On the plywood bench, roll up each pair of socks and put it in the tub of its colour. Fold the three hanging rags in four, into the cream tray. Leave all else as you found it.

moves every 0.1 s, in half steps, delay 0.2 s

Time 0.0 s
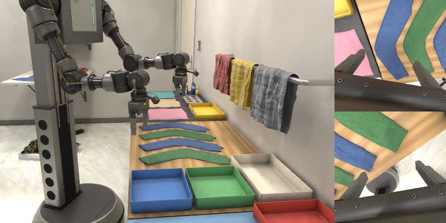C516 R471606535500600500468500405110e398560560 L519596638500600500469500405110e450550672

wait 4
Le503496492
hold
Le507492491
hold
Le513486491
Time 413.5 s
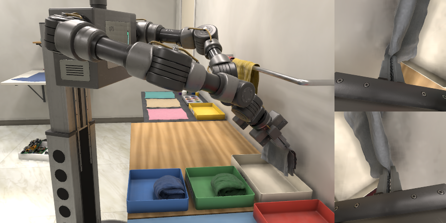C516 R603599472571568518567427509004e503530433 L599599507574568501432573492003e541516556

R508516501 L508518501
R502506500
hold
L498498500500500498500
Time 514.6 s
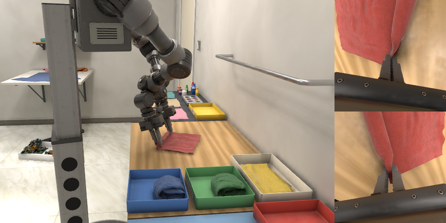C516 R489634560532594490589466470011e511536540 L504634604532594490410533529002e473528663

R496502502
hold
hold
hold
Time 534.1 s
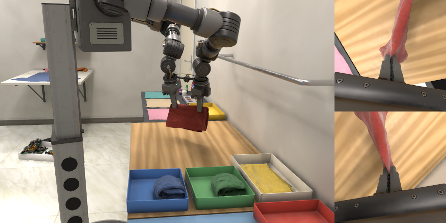C516 R540595575504597522550479584004e550502506 L511595592519597514450522416003e504497634

R537484496513520491500 L549482515513518491500
R537484496513520491500 L551486515513520491500
R538486498513522489500 L555488515513522489500
R540490498513522489500e502500476 L557490516513522489500
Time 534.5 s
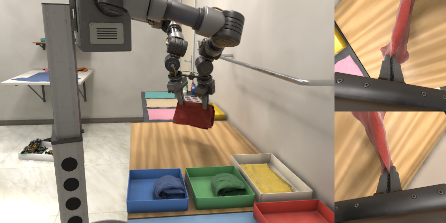C516 R548591574513595530559468574004e551502498 L522591595527594520441532426003e506493632

R534494497511518489500 L549492515511518489500
R526494497509514493500 L537494510507514493500
R514496499505508494500 L520496506505508494500
hold
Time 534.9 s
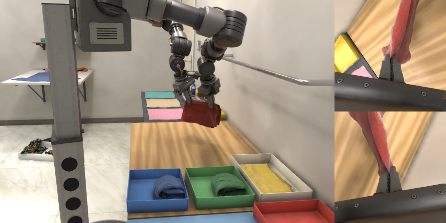C516 R554590574523591534565459564004e552502494 L531590598535591523435541437003e506491631

hold
R498500500
hold
hold
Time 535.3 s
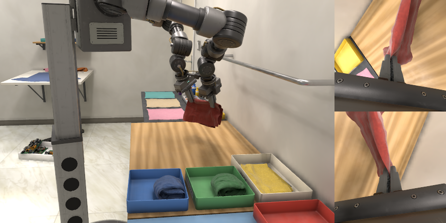C516 R555589574525591535566458562004e552502493 L532590598537590523434543438003e506490631

hold
L500500500
hold
hold
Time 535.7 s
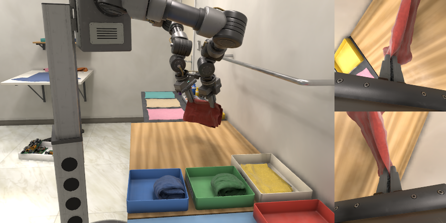C516 R555590574525591535566458562004e552502493 L532590598537590523434543438003e506490631

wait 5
B500500499
B500500492
B500500480
R500500498 B500500466
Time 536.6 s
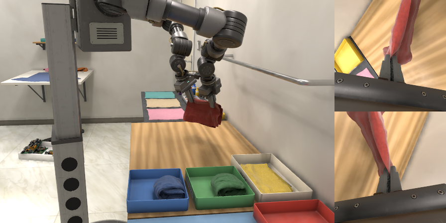C516 R555590574525591535566458562004e551502493 L532590598537590523434543438003e507491630

R501500494 B500500454
L501498494500502500500 B500500443
R501500494 B500500434
L500500496 B500500427
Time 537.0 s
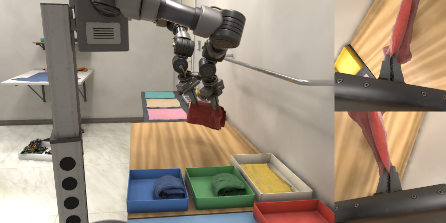C516 R558590559528591532572458555004e544502477 L538590586539590519428543445003e517490619

Le503492494 B500500424
B500500420
B500500421
B500500425
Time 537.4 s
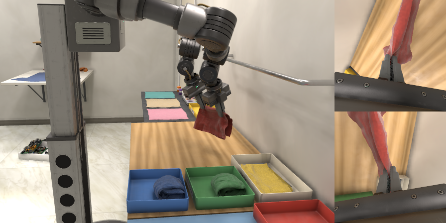C516 R558590530534591525582458539004e527502451 L545590560542590510418543462003e532490596

B500500431
B500500439
B500500448
L500500504 B500500460
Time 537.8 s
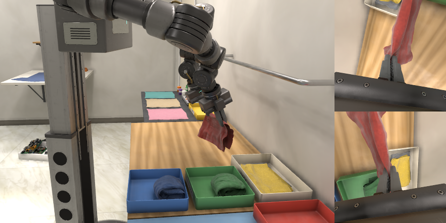C516 R553590501539590518589458520004e507502432 L546590533543590501412543481003e541489572

B500500473
R502500502 L500500504 B500500487
R502498504 L501500506
R501498506
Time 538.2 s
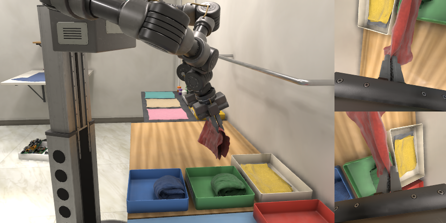C516 R548590487540590513590458511004e497502425 L544590520543590496410543490003e543490562

hold
R500500500
L498498498
hold
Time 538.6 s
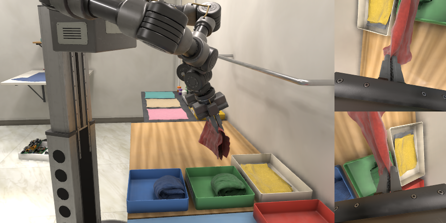C516 R548589488540591513590458511004e497502425 L544590521543590496410542490003e543490562

hold
hold
hold
hold
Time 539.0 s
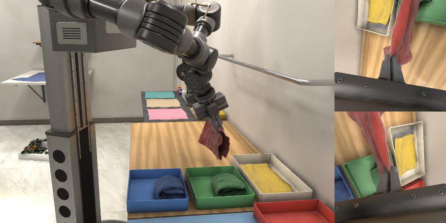C516 R548590487540591513590458511004e497502425 L544590521543590496410543490003e543489562

hold
R500498500e500502498 L500498500e500500500
Re502504498 Le502502500
Re502506496 Le502504500
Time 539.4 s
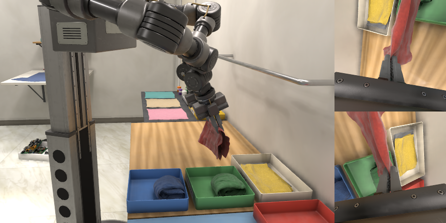C516 R548590488540591513590458511004e497502425 L544590521543590496410543490003e543489562

R500498500e504506496 Le502504500
Re504508496 Le504504500
Re504512496 L500498500e504506500
Re504512496 Le504508500
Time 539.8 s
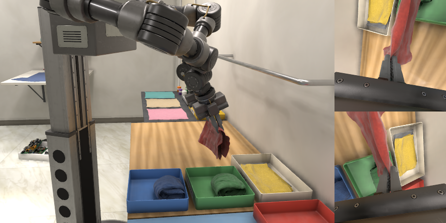C516 R548589488540591513590458511004e498504424 L544589521543590496410542490003e544490562

R500498500e504512496 Le502508500
Re504512496 Le502508502
Re504512496 Le502508502
Re504512498 Le502508502
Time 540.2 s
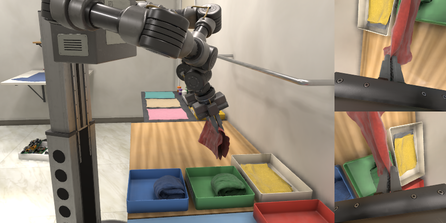C516 R548589488541590513590458511004e499506424 L544589521543590496410543490003e544492563

Re504510498 Le500506502
Re504510498 Le500506502
Re504512498 Le500508502
Re504512498 Le500508504
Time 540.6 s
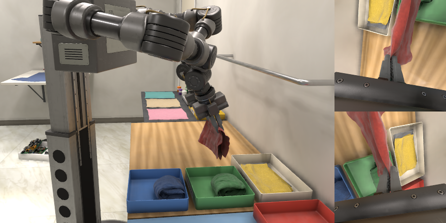C516 R548589488540591513590458511004e499508423 L544589521543590496410543490003e545493563

R500500500e502512498 L500500500e498508504
Re502510498 Le498508504
hold
Re500504500 Le500502504
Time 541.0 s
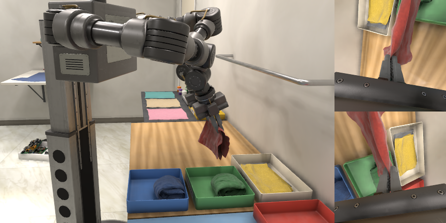C516 R548589488540591513590458511004e500511423 L544589521543590496410543490003e544495564

hold
hold
hold
hold
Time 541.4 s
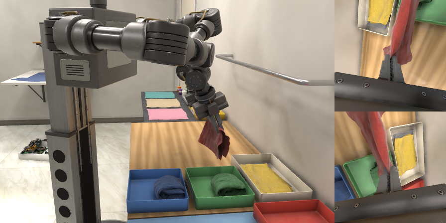C516 R548589488540591513590458511004e500511423 L544589521543590496410543490003e544495564

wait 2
R511502495500502498500 L508502497500500498500
R521500490503502494500 L521502490500500496500e495490491
R538500484503500492500 L536502483501500494500e488476481
R546500476501498490500 L546498478501500490500e484472474
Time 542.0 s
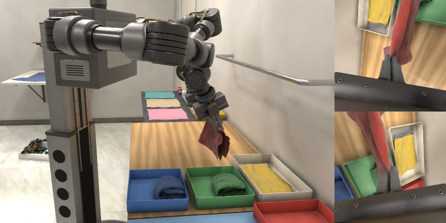C516 R549590487541590513590458510004e500512422 L545590520544590496410543490003e544495564

R555500475501498488500 L553498475501498490500e488484479
R555500475501500488500 L555500475501498488500
R554500477501500488500 L554500477501498488500
R554500477501500488500 L552500479501500488500
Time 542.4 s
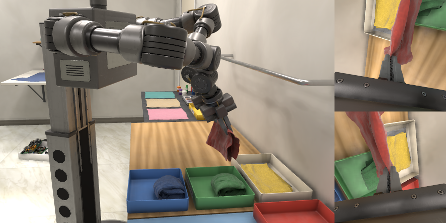C516 R556590484546588514587453511004e498513421 L553590517548588497413548490003e542491561

R554500477501500488500 L552498479501500488500
R554498479503500488500 L552498479501500488500
R554498479503500488500 L554500479503500488500
R556498479501500486500 L556500481503500488500
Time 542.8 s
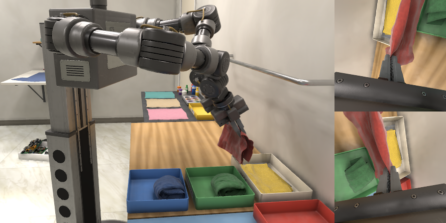C516 R567590479552584515584446510004e497516419 L563590512554584498416554490003e541493558

R556500479501500486500 L554500481501500488500e492508481
R554500479501500488500 L554500479501500488500e492512481
R554502477501500488500 L556502479501500486500e495526485
R556504477501500488500 L556504477501500488500e501540494
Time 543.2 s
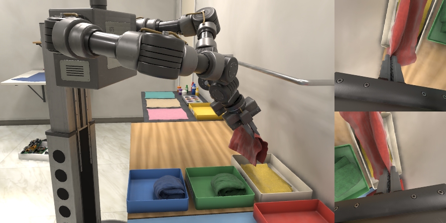C516 R579590475559579516579439510004e497519419 L575590508561579499421561490003e539496554

R558510478501500488500 L556508477501500488500e501548492
R558510480501500488500 L558510480501500488500e501550494
R556512483501500486500 L556514483501500486500e499552494
R553514489501500486500 L553516489501500486500e500552498
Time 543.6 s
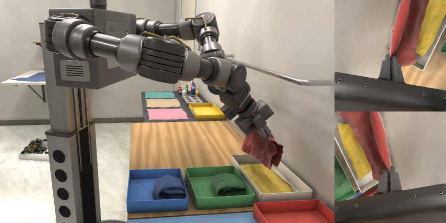C516 R590591471565574517574433509004e498522421 L586591503567574500426567491003e539504552

R549520497502500484500 L551520497501502486500e502548504
R548526501502500484500 L548524503502502484500
R544532504502500482500 L546532506502500482500e496550500
R540538506502500480500 L538538506502500480500e492562499
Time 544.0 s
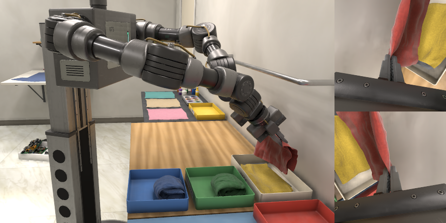C516 R600594469571568518568427509004e500527426 L596594501573568501432573492003e539513552

R530538505504500476500 L530540505502500476500e490564499
R522536502504500474500 L522538504503500474500e486564497
R512528501504500476500 L512530501502500476500e486554497
R506520501502500480500 L506522503502500480500e488542497
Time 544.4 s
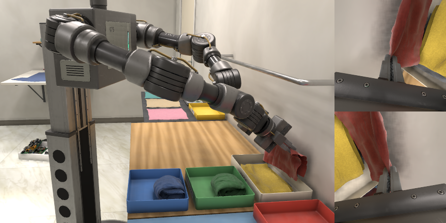C516 R607600470578559519559420508004e500534430 L603600502580559502441580493003e538522552

R502508500 Le494522499
hold
hold
L498500500
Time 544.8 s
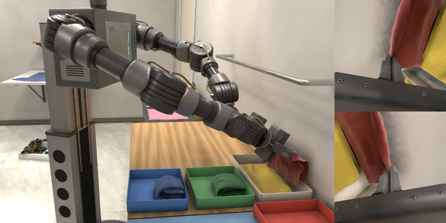C516 R609605470585549520548413506004e498542432 L604605503587548502452587494003e536530551

hold
hold
hold
hold
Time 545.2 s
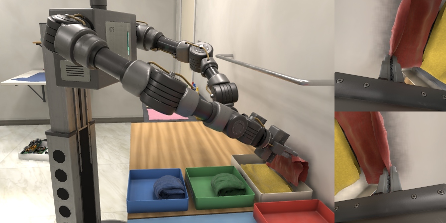C516 R609604470585549520548413506004e498542432 L604605503587549502452587494003e536530551

hold
hold
hold
hold
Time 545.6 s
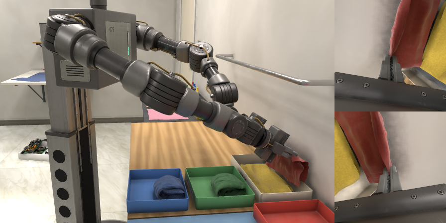C516 R609604470585549520548413506004e498542432 L604605502587549502452587494003e536530551

hold
hold
hold
hold
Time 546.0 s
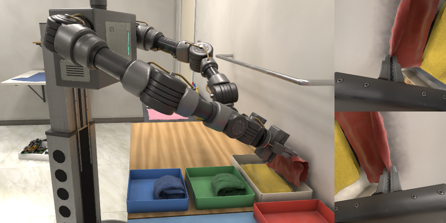C516 R609604470585549520548413506004e498542432 L604605502587549502452587494003e536530551

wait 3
R502506500500502498500 L504504500500500498500
R504510500500502496500 L506508501500500496500
R506516501 L506516501e496522504
R504518500500500496500 L504518500e495524506
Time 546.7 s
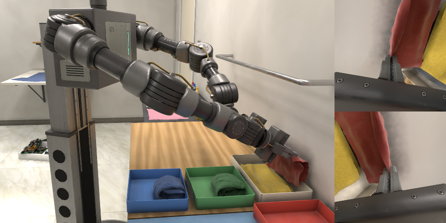C516 R609605470586548519548412506004e498543433 L605605503588548502453588494003e535531551

R498520500500500500500 L498520502
R490518499 L490518501500500500500
R482512498500500504500 L482514498500500504500
R478510496499500506500 L478508496499500506500
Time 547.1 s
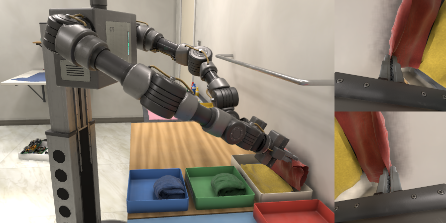C516 R609609470586547519547412506004e498546435 L605609503588547502453588494003e534535551

R476506496499500506500 L478504496499500506500
R476504496499500506500 L476504498499500506500
R476504498499500508500 L478504500499500508500
R478504498499500508500 L476506498499500508500
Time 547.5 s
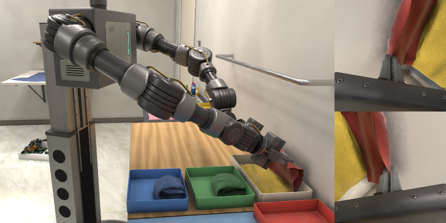C516 R605611469584550519550414506004e496545431 L601610502586551502450586494003e535535552

R478506498499500508500 L478508498499500508500
R478508498499500510500 L476510498499500510500
R478508496499500510500e501484488 L480510498499500510500
R478510496499500510500 L480510498499500512500
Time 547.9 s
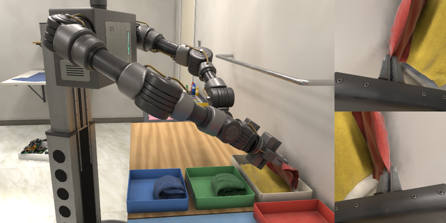C516 R600612469581555519555417507004e495544428 L596612501583555502445583493003e535535553

R478514498497500512500 L478512498499500512500
R480514498497500512500 L480512498499500510500
R484510498499500510500 L484512498499498508500
R488508499499500506500 L488510499499498508500
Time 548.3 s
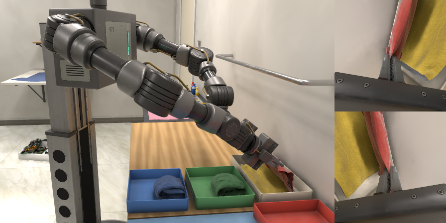C516 R596614468577561518561421508004e495541426 L592614501579561501439579492003e536535554

R494504499500500504500
hold
hold
hold
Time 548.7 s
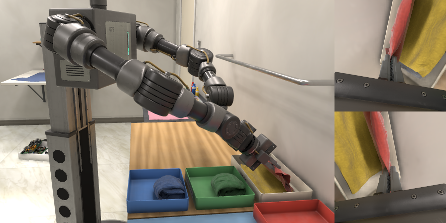C516 R595615468575564518564423508004e495541426 L591615501577564502436577492003e535536553

hold
R500500500
R496502500500500502500 L496502500500502502500
R492506499499500506500 L490506499499502506500
R486510499499500512500 L486510501497502510500
R484514498499500514500 L482514498497500514500
R482516498498500516500 L480516498496500516500
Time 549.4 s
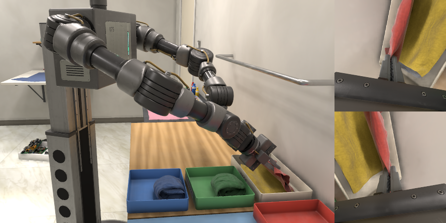C516 R594616468573566518565425508004e495540426 L590616500575566501435575492003e536536554

R482518498498500516500 L480518498498500516500
R482518498498500518500 L480518498498500518500
R482518498496500518500 L482520498498500518500
R482518498496500518500 L484518498498500518500
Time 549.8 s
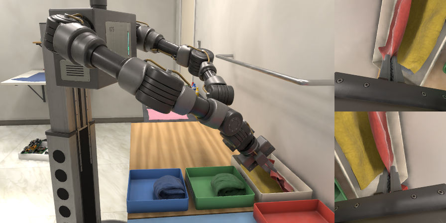C516 R591619467566573517573432509004e496539427 L586619500569573499427568491003e536536555

R482518496496500518500 L484520498496500518500
R484520498498500520500 L484520498496500518500
R484520498498500520500 L484520498498500520500
R484522498498500522500 L484520498498500522500
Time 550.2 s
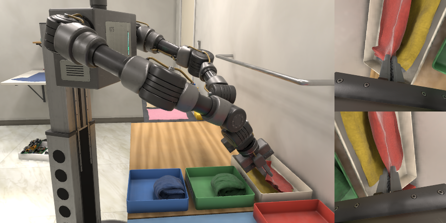C516 R587623467557580516580441510004e499538430 L583623500560580498420559490003e536537556

R486522499496500520500 L486522499498500520500
R490518497496500518500 L488520499496500518500
R492512499499500512500 L494514499499500512500
R496506500499500508500 L498506502499500508500
